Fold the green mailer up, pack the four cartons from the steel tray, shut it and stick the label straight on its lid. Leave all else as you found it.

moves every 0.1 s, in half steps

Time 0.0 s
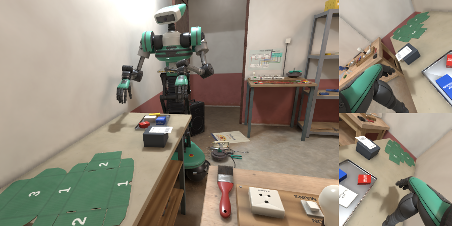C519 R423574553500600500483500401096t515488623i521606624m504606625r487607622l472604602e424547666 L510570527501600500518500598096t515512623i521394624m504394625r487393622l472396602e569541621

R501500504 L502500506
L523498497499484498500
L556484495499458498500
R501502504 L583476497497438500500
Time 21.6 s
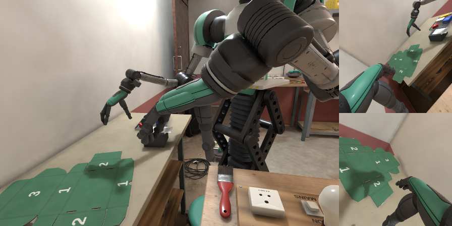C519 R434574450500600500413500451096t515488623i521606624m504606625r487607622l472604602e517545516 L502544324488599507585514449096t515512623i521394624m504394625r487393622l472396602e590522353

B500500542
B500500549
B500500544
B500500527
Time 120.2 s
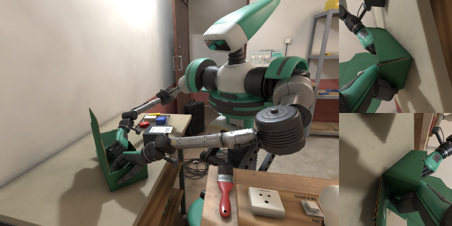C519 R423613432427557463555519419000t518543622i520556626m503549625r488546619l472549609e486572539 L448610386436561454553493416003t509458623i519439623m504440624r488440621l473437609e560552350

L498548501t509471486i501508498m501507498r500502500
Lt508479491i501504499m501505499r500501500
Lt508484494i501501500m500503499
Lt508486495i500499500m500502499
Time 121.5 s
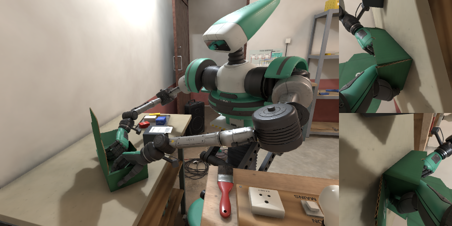C519 R424613432427557463555519419000t518543622i520556626m503549625r488546619l472549609e486571539 L447611387436561454553491415010t512462625i521435624m505440624r488439621l473437609e559551351

hold
R491508494502500499500 L492508496502500499500
hold
Lt503488496i500501500m500503499l500502500
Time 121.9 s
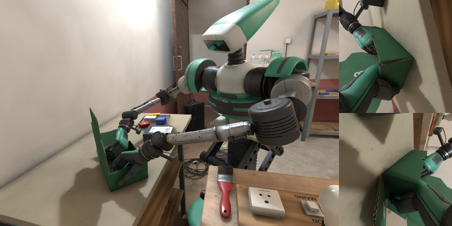C519 R423613432427558464555519419000t519544622i520556626m503549625r488546619l472549609e485571539 L447611386440565453553489416007t513459624i521436624m504439625r488439621l473437609e557548351

L496510501t502490497
hold
hold
hold
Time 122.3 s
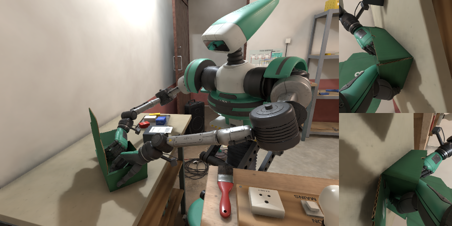C519 R423613432427558464555519419000t519544622i521556626m503549625r488546619l472549609e485571539 L446611386438563453553490416007t515460624i521437624m505440625r488439621l473439609e558550351

R502510499497500502500t501533480m502490494
R502508499496500505500t501532481i499476488 Lt500488496
R502508499496498508500t500530482i499477489r500500501
R500508500496498508500t500529484m500490494
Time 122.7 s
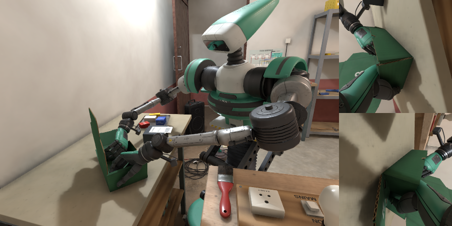C519 R423612432425555463555519418000t520544622i520556626m506550625r488546619l472549609e486571540 L446611386438563453553490416006t515460624i521437624m505440625r488439621l473439609e558550351

R499508498495500506500t499529484i499478490 Lt499489496
R499508498496500505500t499528485r500499500
hold
hold
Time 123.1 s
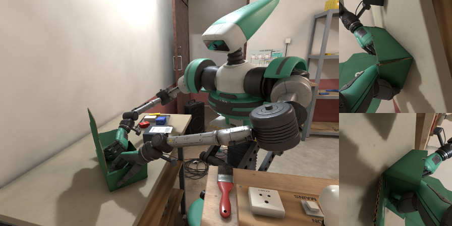C519 R423612432424554463554520418000t521543622i522556626m507550626r488546620l472549609e486571540 L446611386438563453553490416006t515460624i521437624m504440625r488439621l473439609e558550351

R500508500496498508500t498526486i498480491m498490494 Lt499487495i500501499m500503499
R502506499493498510500t497524488i498482492m498491494 Lt500479491i500505498m500505498r500501500
R502506499493498510500t497521490i500483493m499492495 L497520500t501478491i500505498
Rt497519491 L497528500i500505499m500506498
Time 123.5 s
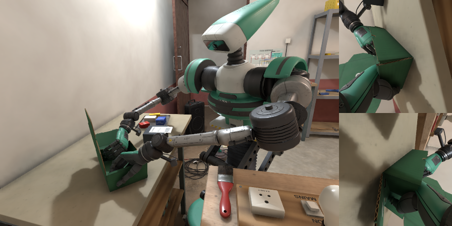C519 R423611432423551462554520418000t520544622i520556626m504550625r488546620l472549609e487571541 L446611386438563453553490416005t514459624i521439624m504440625r488440621l473439609e558550351

Rt495519491i498485494m500494496 L498536501t503477490r500501500
Ri498486494 L497544500
Rt494518492m500494497 L497544500
L499542498r500502500
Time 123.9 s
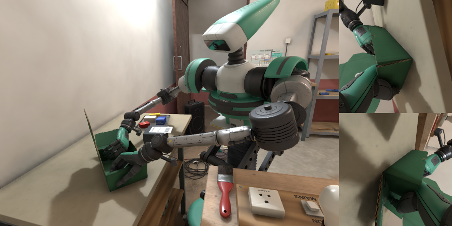C519 R423611432422550462553520418000t521543623i521556626m504550625r488546620l472549609e487571541 L446612387439564453554490416004t512459624i521440624m504440625r488440621l473439609e557550352

hold
Rt493518492i498487495
Rm500495497 Lr500502499
hold
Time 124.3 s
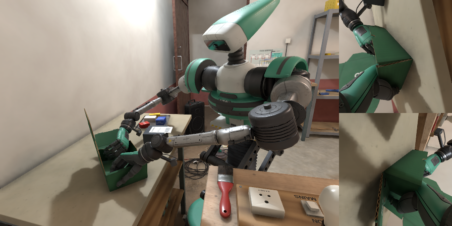C519 R423611432422550462553520418000t521543623i520556626m505550625r488546620l472549609e487571541 L446612387439564454554490416004t511459624i521440624m504440625r488441621l473439609e557550352

hold
hold
L496546498t506481493i500502499m500504498
L496550498t505484494i500501499r500501500
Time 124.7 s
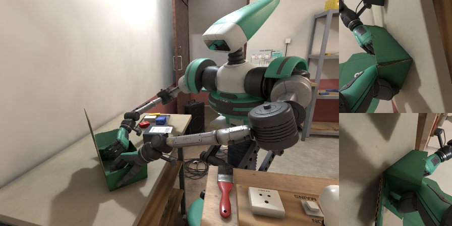C519 R423611432422550462553520418000t521543623i520556626m505550625r488546620l472549609e487571541 L446612387439564454553490416005t511460624i521440623m504440625r488441621l473439609e557550352

L498550497t505485495i500499500m500503499
Rt493517493 Lt505486495
Lt505487496i500498501m500502500
Lt504488496
hold
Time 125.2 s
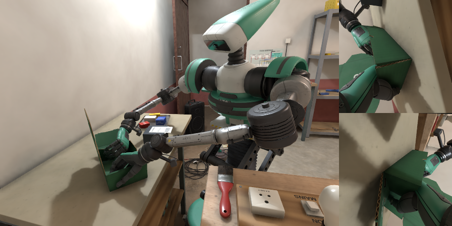C519 R423611432422550462553520418000t520543623i520556626m505550625r488546620l472549609e487571541 L446612387439563453552488416007t512461624i521438624m504441625r487441621l473439609e556549352

Lt504488496i500499500m500501499
Rt492517492
L500536497t502494499
L500514497t499500500i500501500m500500501
L499492498t500501500i500499500m500499500r500499500l500499500e516510491
L497468500t500501499i500498500m500498500r500498500l500498500
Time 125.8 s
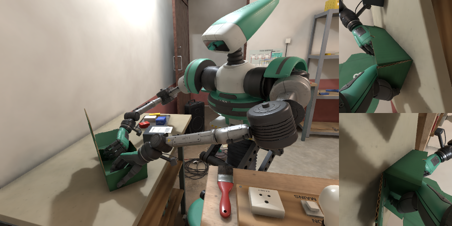C519 R423611432422550462553520418000t520543623i520556626m505550625r488546620l472549609e487571541 L447612387440565454553489416009t511463625i521437624m504440625r487441621l473439609e557548352

L496458501t501502499i500497500r500497500l500497500
Lt500503500i500497500m500497500r500496500l500496500
Rt491517492 Lt501513500i500491501m500492500r500491500l500492500
L497502500t502514499
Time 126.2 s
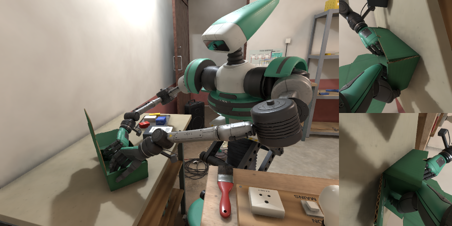C519 R423611432422550462554520418000t520543623i520556626m505550625r488546620l472549609e487571541 L446607387436561453552490415019t512468625i521432624m504436625r487436621l473433609e558547351

Lt502509500
Lt502502500i500499500
Li500502500
Lt501498500i500504500
hold
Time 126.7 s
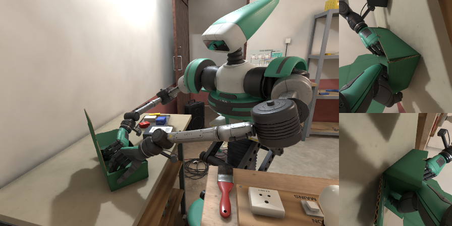C519 R423611432423550462554520418000t520543623i520556626m505550625r488546620l472549609e487571541 L446606387436561453552490415031t515476624i521429625m504431625r487431621l473429609e558547351

hold
Rt490516492
L500502500
L500500500
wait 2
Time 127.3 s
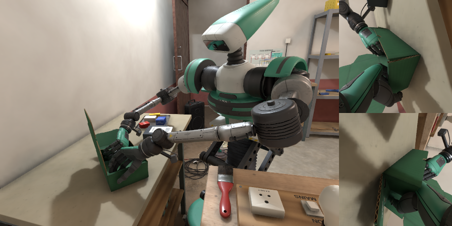C519 R423611432423550462554520418000t519543622i520556626m505550625r488546620l472549609e487571541 L446606387436561453552490415029t515475624i521431625m504431625r487431621l473429609e558547350

hold
Rt490514493i501487495 L501508502509500486500t500496500i500504500m500504500r500504500l500505500e483462508
Rt490513494i501488495m500495497 L503512500519500473500e474434515
Rt490512495i500489496 L500510497524498466500t500496500i500504500m500504500r500504500l500505500e470438520
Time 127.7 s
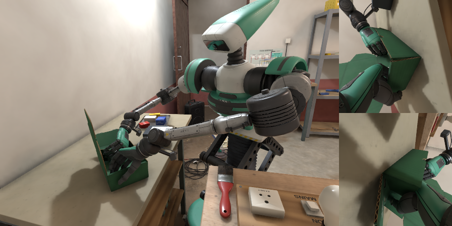C519 R423611432423550462554520418000t520543623i522556626m504550625r488546620l472549609e487571541 L447608387443571459551491414023t515472624i521434625m504434625r487434621l473433609e556541352

R497510502496500501500t495506498i499495498m500498499 L502514499528496464500t500496500i500504500m500504500r500504500l500505500e478480517
R497508502492500496500t500501500i499500500m501500500r500500501 L501516502531496461500t500496500i500504500m500504500r500504500l500505500e485528514
R496508505490502493500t500499500i499501500m500501500r500501500l500501500 L502518503534498456500t500496500i500504500m500504500r500504500l500505500e488552517
R496508508488502491500t500499500i500501500m500501500r500502500l500502500 L504522505538500451500t500496500i500504500m500504500r500504500l500505500e473558533
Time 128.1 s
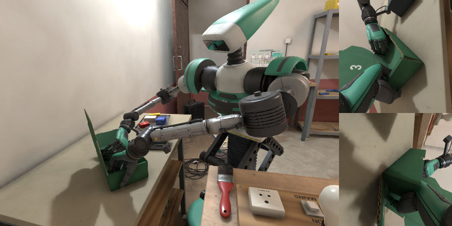C519 R423612432424552461553514417000t520541623i520558626m505552626r488547621l472549609e487570541 L448612388467591475551495414014t515467624i521439625m504439625r487439621l473439609e552543355

R497504510489502486500t499498500i500502500m500502500r500503500l500503500 L504526505543500447500t500496500i500504500m500504500r500504500l500505500e457552553
R508482517497502480500t500498500i500503500m500503500r500503500l500504500 L504518505532500460500t500496500i500499500m500499500r500504500l500505500
R518452524505500474500t498490501i500508500m500510499r500510500l500510500 L504514502515500481500t500496500m500498500r500504500l499504500
R527428525513500470500t496487500i500506499m500512499r500515500l500512500 Lt501495499i501499501m500501500r500504500l497500500
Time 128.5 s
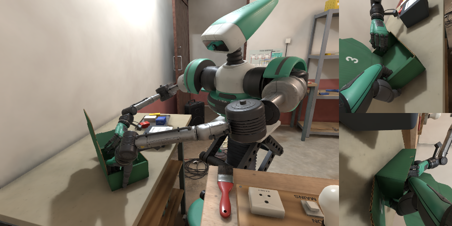C519 R424608436431561461554507416007t519537623i520561626m505556625r488552621l472555609e486565544 L449614389487599493550500413010t514466625i520443624m504439625r487443621l474444609e546549363

R529422525517500469500t496490501m500509500r500511500l500509500 L504512499t502490497i500502500m500504500l498499500
R528424527518500468500t497497501r500508500l500508500 Lt502485495i500505499m501505499l499500500
R523424530517500467500t499499500i500502500m499502500r500504500l500506500 Lt502486495
R500428546508498471500t500494500i500507500m499507500r500509501l500510500 Lt502485495i500507498m500503499
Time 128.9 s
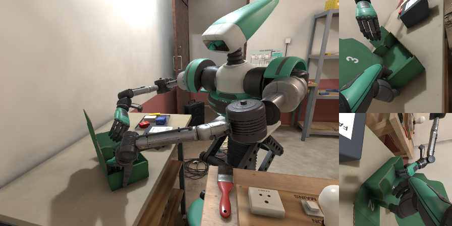C519 R431591442449580470555504417023t515528624i521566625m504566625r488566621l472568609e484555546 L450614389487599494550501414006t514464624i520443624m504443625r487444622l473444609e546549363

R467430566497496477500t500488500i500512500m500512500r500513501l500513500 Lr501503499
R444436581488492481500t500487500i500513500m500513500r500513500l500514500
R437442586487492483500m500509500r500509500
R427472586487494483500
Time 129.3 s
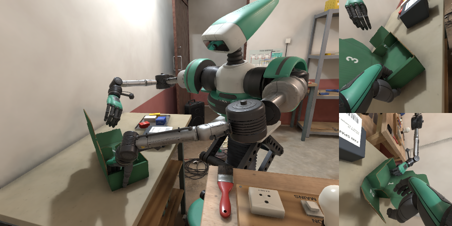C519 R421579458461584462559491420050t515515624i521580625m504580625r488580622l472583609e484548549 L450614389487599494550501414005t514464624i520444624m504444625r488445622l473444609e546549363

R418504583487494483500t500498500
R414536578487494483500
R415550573487494483500
R427564556489494483500 Lt503485495i500504499r500502499
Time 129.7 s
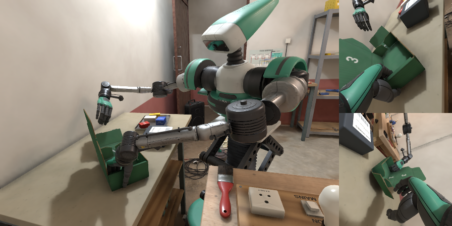C519 R405585473473583452560476424052t515513624i521580625m504580625r488581622l472583609e479559539 L450614389487599494550501414005t514464624i520444624m504444625r488445622l473444609e546549363

R441572538491494484500
R468582507491494484500
R498592471489492483500
R516580458492494486500
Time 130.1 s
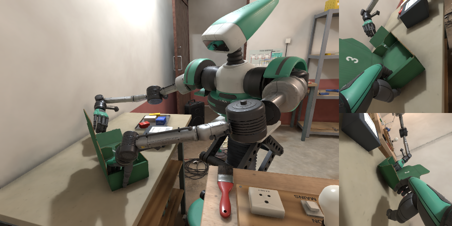C519 R401602472485582444561463430052t515513624i521580625m504580625r488581622l472583609e472563523 L450614389488599494550501414005t514464624i520444624m504444625r488444622l473444609e546549363

R512544473
hold
hold
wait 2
R500500500
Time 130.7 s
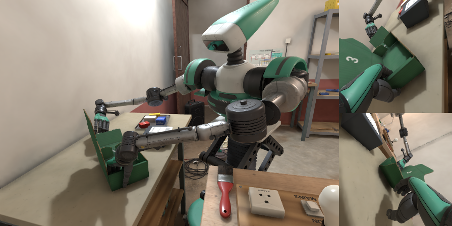C519 R402605470486581444560462430052t515513624i521580625m504580625r488581622l472583609e472566520 L450614389488599494550501414005t514464624i520444624m504444625r488444622l473444609e546549363

R502498499
hold
hold
hold
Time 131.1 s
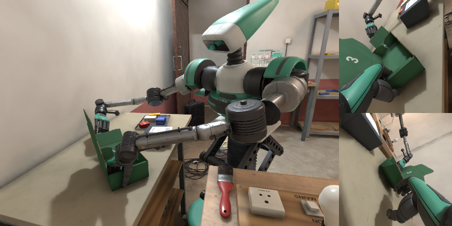C519 R402604470486582444560462430052t515513624i521580625m504580625r488581622l472583609e472566521 L450614389488599494550501414005t514464624i520444624m504444625r488444622l473444609e546549363

R505494471501498502500
R515488441500494503500e503506500
R526474422491490502500
R532464427480488500500
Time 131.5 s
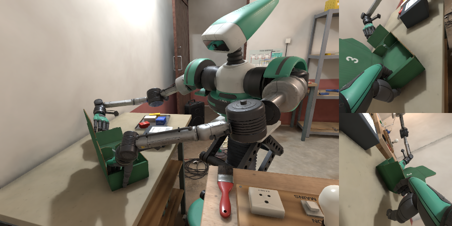C519 R404603463487581443563463432052t515513624i521580625m504580625r488581622l472583609e473567521 L450614389488599494550501414005t514464624i520444624m504444625r488444622l473444609e546549363

R533466434472486499500
R529476443469486499500
R527484444475490504500
R529488445487496510500
